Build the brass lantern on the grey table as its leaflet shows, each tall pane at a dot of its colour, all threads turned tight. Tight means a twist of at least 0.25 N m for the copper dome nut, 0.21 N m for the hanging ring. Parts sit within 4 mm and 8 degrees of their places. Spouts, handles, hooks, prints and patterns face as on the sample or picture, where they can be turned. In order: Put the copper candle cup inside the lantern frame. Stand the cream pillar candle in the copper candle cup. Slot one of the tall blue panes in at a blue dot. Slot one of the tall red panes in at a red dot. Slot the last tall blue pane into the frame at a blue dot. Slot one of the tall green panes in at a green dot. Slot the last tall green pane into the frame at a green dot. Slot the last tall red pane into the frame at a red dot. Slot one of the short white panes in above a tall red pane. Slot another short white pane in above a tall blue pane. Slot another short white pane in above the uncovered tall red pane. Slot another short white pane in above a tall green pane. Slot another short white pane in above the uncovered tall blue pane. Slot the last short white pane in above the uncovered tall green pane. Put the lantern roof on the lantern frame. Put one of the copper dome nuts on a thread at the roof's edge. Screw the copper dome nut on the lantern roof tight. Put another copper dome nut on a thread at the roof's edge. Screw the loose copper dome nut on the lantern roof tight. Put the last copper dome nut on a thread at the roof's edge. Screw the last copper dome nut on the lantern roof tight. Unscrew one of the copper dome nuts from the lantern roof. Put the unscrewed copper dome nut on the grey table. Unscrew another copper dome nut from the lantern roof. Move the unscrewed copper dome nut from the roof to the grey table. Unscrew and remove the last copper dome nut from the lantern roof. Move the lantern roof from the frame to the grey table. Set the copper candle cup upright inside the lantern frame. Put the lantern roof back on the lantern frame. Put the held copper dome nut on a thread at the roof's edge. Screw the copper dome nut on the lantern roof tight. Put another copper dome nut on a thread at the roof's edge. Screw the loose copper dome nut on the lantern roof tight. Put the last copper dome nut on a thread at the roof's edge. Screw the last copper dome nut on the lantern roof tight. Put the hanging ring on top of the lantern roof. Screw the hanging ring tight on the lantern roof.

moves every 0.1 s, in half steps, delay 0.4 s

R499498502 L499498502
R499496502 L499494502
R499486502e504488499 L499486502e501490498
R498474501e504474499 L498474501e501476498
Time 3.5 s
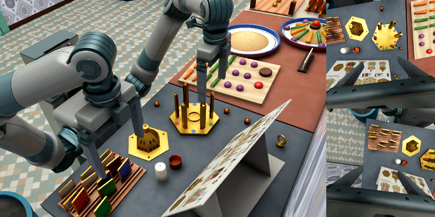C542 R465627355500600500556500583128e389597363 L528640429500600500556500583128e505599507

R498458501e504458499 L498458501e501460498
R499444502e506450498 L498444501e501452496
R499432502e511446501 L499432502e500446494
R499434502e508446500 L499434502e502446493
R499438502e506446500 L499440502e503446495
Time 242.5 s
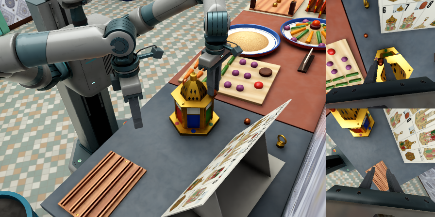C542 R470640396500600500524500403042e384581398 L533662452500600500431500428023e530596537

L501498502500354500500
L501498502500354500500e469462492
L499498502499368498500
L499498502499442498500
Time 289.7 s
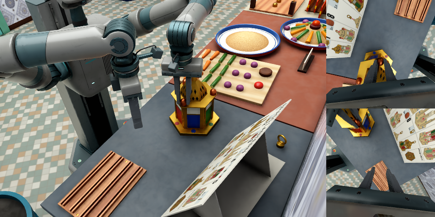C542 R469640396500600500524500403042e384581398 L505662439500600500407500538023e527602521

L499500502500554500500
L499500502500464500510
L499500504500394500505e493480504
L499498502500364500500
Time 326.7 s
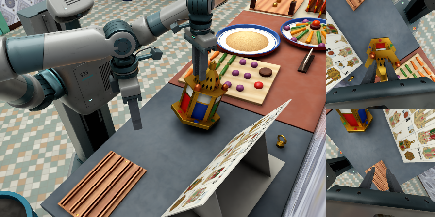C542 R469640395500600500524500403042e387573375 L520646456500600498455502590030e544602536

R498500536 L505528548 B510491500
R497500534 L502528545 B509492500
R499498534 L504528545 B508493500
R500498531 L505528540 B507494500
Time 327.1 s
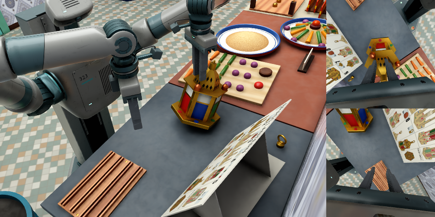C542 R469640395500600500524500403042e389571371 L521646456500600498455502589030e545603536

R499498527 L506528538 B506494500
R500498523 L506528536 B505495500
R501498518 L505530532 B505496500
R500498516 L506530527 B504497500
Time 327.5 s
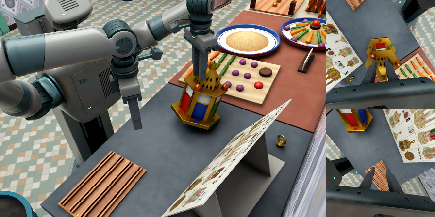C542 R469640395500600500524500403042e390570367 L520647456500600498455502589030e546603535

R502500514 L507528525
R503500510 B501499500
hold
L507530519
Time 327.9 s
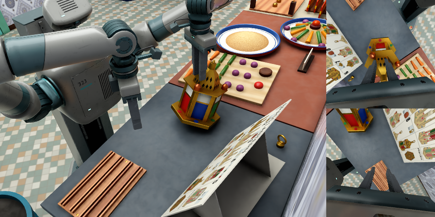C542 R469640395500600500524500403042e390569365 L520646456500600498455502590030e546604535

hold
hold
L516492498500500500516
L530486489498498501500
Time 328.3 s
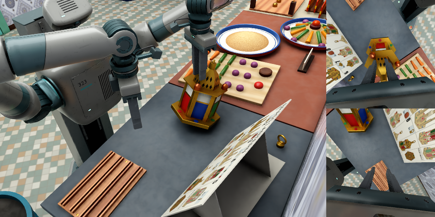C542 R469640396500600500524500403042e391569365 L520646456500600497456502590030e546604535

L544488479497488503500
L551498473495476504500
L561510464493466504500
L570524455490460503500e510518497
L583540448488456503500e512526497
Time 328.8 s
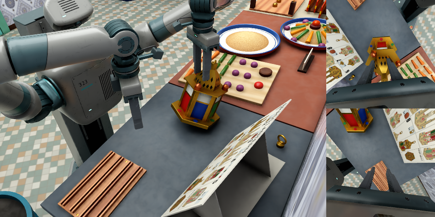C542 R470640396500600500524500403042e391569365 L523645455499600497455503589047e546604535

L594556442487454504500e513532496
L603574438485452504500e517544495
L611592436484452502500e520552496
L506506500500502500500
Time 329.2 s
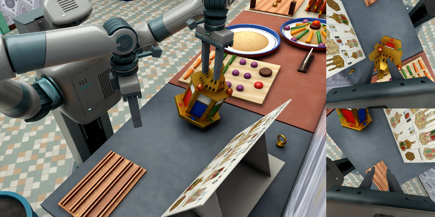C542 R469639396500600500524500403042e391568365 L532642450496600493436503577048e547605533

hold
hold
hold
hold
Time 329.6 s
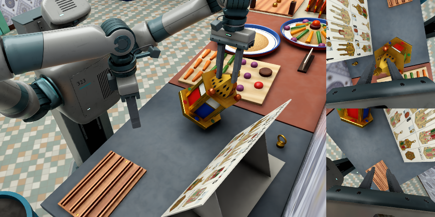C542 R468640396501600500524500403042e391569364 L544641442492599488421501561046e548606529

hold
hold
L501506498
L498506501
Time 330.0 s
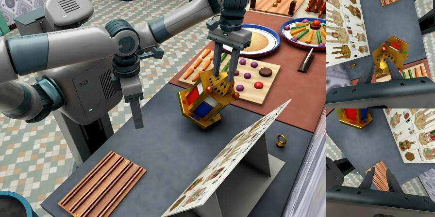C542 R470640396500600500524500403042e391569365 L539641446493599491427501569047e547605531

L494508502498500494500
L490508503498500492500
L486508502497500490500
L482508503497500488500
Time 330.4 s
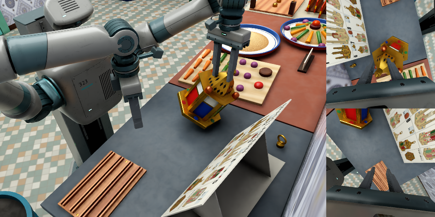C542 R470640396500600500524500403042e391569365 L539641446493599491427501569047e547605531

L480508504497500488500
L478508504496500487500
L478510504494500487500e496490514
L478510504494500487500
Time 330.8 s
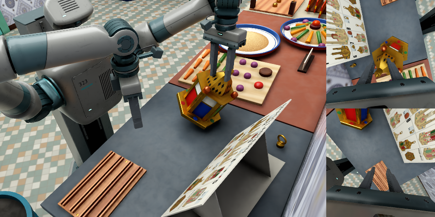C542 R469640396500600500524500403042e391569365 L536642446497599490427505569047e547605532

L481510505497502488500
L483510505497502488500
L486510502497502490500
L488508501498500492500
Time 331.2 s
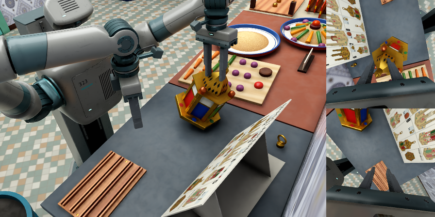C542 R469640396500600500524500403042e391568365 L532642447503599488428511568047e546603534

L494508500498500494500
L500506500
hold
hold
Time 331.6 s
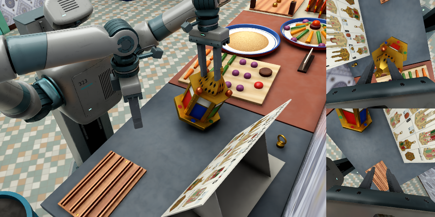C542 R469640396500600500524500403042e391568365 L529643448508599487428515568047e545601535

L502506499
L498506499496500495500
L492508500498500492500
L488510501497500488500
L484510502497502488500
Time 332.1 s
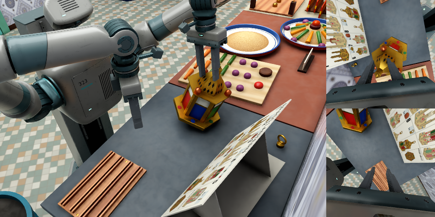C542 R470640396500600500524500403042e391568365 L528643449508599487428515568047e545601535

L480512504496502487500
L479512506496502487500
L477514507496500485500
L478514504496500485500
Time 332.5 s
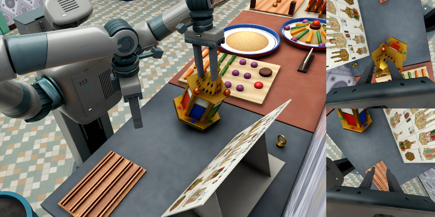C542 R470640396500600500524500403042e391568365 L526643449510599486429517568047e545601535

L478514504496500485500
L478514504496502487500
L479516506496502487500
L481516505496502487500
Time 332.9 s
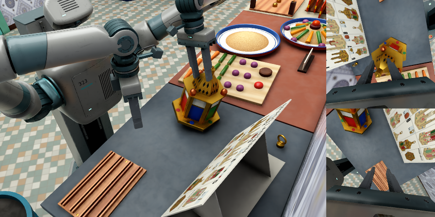C542 R469640396500600500524500403042e391568365 L522644450516597485430523568047e544599536

L481516507496500487500
L482516511497500488500
L485516513499500488500
L489516513
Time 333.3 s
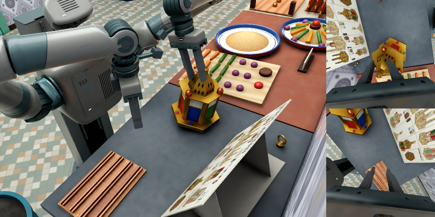C542 R469640396500600500524500403042e391568365 L517646451524595482432530567046e543597535

L491516513501502489500e494488493
L493516512502502491500
L496518514502500491500
L497518513502500491500
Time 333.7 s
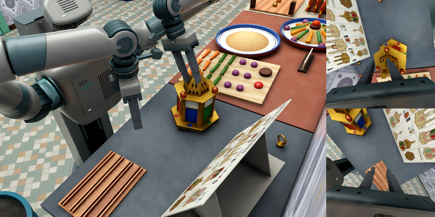C542 R469640395500600500524500403042e391568365 L514647451529594480434535566046e542595534

L496518516
L494520516502500493500
L493520519
L493520519503500495500
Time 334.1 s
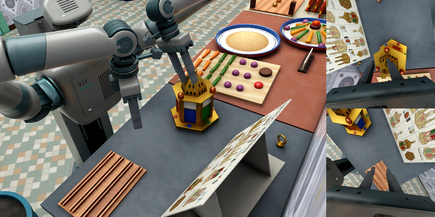C542 R469640395500600500524500403042e391568365 L511648451533592478435539566045e540592533

L493520519505500495500
L492522517
L494518510503500495500
L497510505
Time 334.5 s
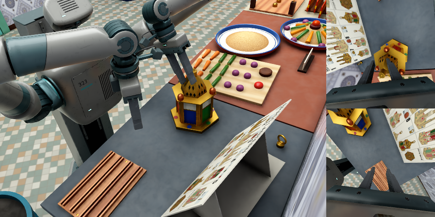C542 R469640395500600500524500403042e391568365 L510649451536590477437542565045e540591532

hold
hold
hold
L502494501
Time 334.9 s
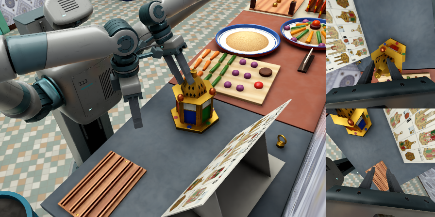C542 R469640396500600500524500403042e391568365 L508651453538590478438542566046e539590531

L504484499
L504468499
L500454500
L496434499e482474511
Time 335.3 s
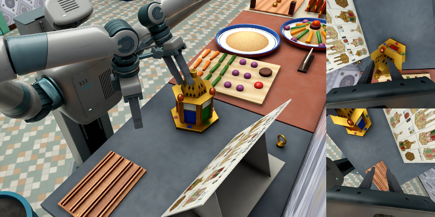C542 R470640396500600500524500403042e391568365 L508651453538590479438542566046e539590530

L494420500
L494420500
L494432500
L496456499
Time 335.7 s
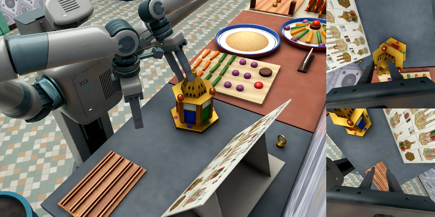C542 R470640396500600500524500403042e391568365 L509646453539590479438542566046e538589531

hold
L498492501
hold
hold
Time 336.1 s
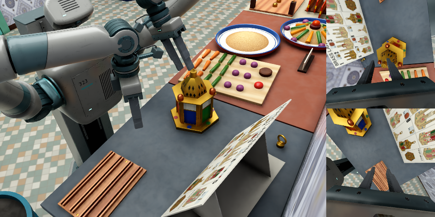C542 R470640396500600500524500403042e391568365 L508634453539590479438542566046e535584533

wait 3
L496500499
hold
hold
L498498501
hold
hold
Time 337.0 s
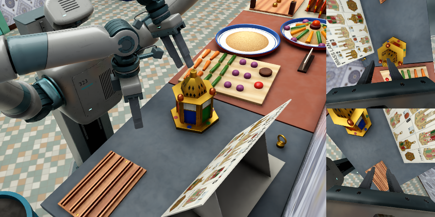C542 R470640396500600500524500403042e391568365 L508633453539590479438543566046e534583532

L495506497504508505487
L492516492509516510500
L487526489515524517500
L486530487518528520500
L484532488521530521500
L484532488521532521500e523534473
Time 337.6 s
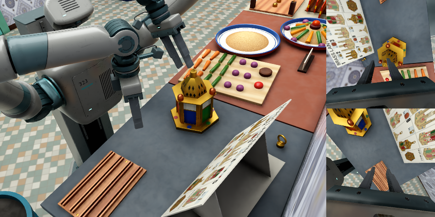C542 R470640396500600500524500403042e391568365 L508633453538590479439542567041e534583532

L484532488521532521500e523532471
L484532488519532522500
L484532488519532522500
L484534488519532522500
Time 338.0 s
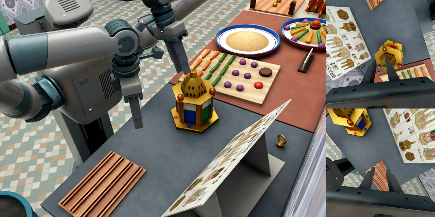C542 R470640396500600500524500403042e391568365 L506638451526595483446529579033e538588529

L487540489518530518500
L489544491515526517500
L493546496511516509500
L495542497505508505500
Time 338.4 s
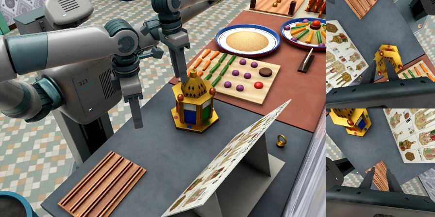C542 R470640396500600500524500403042e391568365 L504643448511599491459513590033e542594524

L496530499
hold
hold
hold
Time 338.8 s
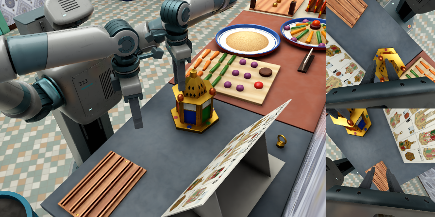C542 R470640396500600500524500403042e391568365 L502650447501600499472501596033e545600518

hold
L499514502
L501530502501500502500e506516500
L501544502e508522500
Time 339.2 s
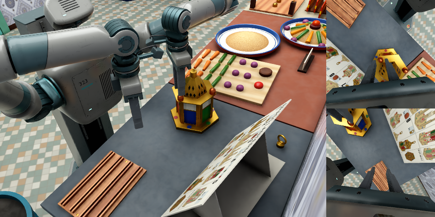C542 R470640396500600500524500403042e391568365 L502654446500600500473500596033e546602517

L500544500
L498530501
hold
hold
L498500501500500500479
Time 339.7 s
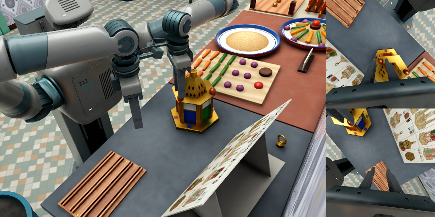C542 R470640396500600500524500403042e391568365 L502658446500600500473500596033e547604517

hold
hold
hold
hold
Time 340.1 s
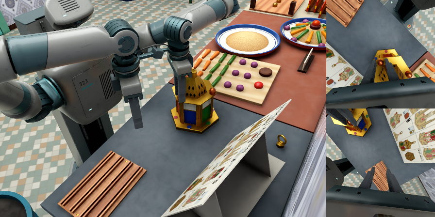C542 R470640396500600500524500403042e391568365 L502662446499600500473500596033e548606517

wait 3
L499500502500498500500
L499500502500478500500
L499500502500454500500
L498500501500434500500
L498500501501422498500e490474507
L498500501502404499500
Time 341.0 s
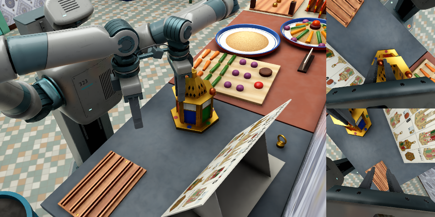C542 R470640396500600500524500403042e391568365 L502662446499600500473500596022e548606517

L499500502502384499500e481460514
L499500502500370500500
L499500502500380500510
L499500502502452499506
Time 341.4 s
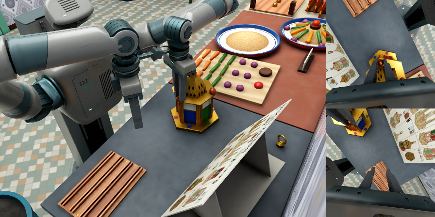C542 R470640396500600500524500403042e391568365 L502662446499600500442500581022e547604518

L498498501500534500500e506510492
L498498501500600500500
L498498501500628500500
L498498501500636500500e522544481
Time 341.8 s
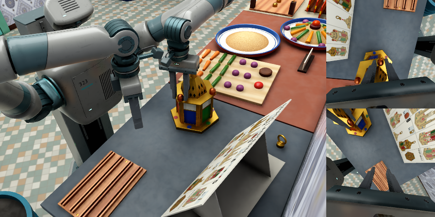C542 R470640396500600500524500403042e391569365 L502662446500600499404500527029e544597521

L498498501500636500500
L498498501500636500500
L498498501500622500500e515540481
L498500501500546500500
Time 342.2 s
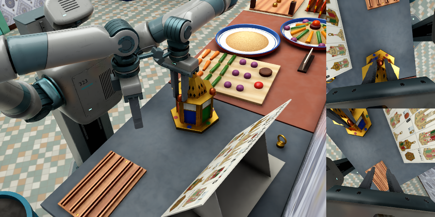C542 R470640396500600500524500403042e391568365 L502662446499600500435500576028e546602519

L498498501500460500488
L496498501500392500500e485466515
L498498501500364500500
L498498501500354500500
